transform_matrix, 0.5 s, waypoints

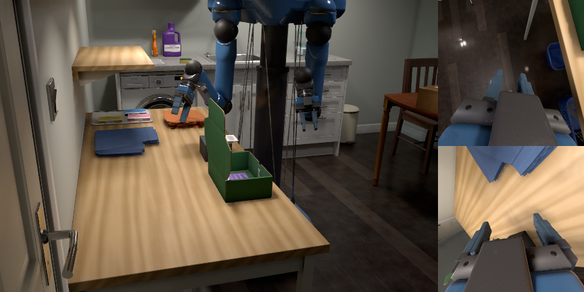R 442 -343 138, 55 -14 -82, -82 7 -57, 94. L 454 209 133, 54 19 -82, 14 -98 -14, 35. Base. Camera 2074 179 626, -92 -19 -34, -21 98 1
right matrix: -0.141 -0.822 0.552 0.442 -0.987 0.073 -0.143 -0.343 0.078 -0.565 -0.821 0.138; gripper: 0.094
left matrix: 0.832 0.135 0.538 0.454 0.034 -0.980 0.194 0.209 0.553 -0.143 -0.821 0.133; gripper: 0.035
base: 0.000 0.000 0.000

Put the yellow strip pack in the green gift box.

right matrix: 0.061 -0.904 0.423 0.341 -0.932 -0.203 -0.301 -0.521 0.358 -0.376 -0.855 0.100
